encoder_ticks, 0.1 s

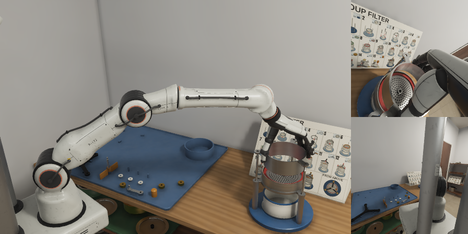R joints 38 50 46 -6 57 -32, 747 -473 263, -1 0 -100, 90 -43 -1, 136, tips 21 -17 173, 30 151 175, 6 149 178, -17 147 172, -40 145 147. Torso joints 519. Base. Camera -419 -1119 1036, 62 66 -42, 71 -70 -4
2478,2614,2569,1982,2699,1685,136,21,-17,173,30,151,175,6,149,178,-17,147,172,-40,145,147,519,0,0,2048

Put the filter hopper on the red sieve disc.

2478,2614,2574,1984,2693,1686,131,19,5,177,29,134,180,7,136,179,-17,147,172,-40,145,147,519,0,0,2048
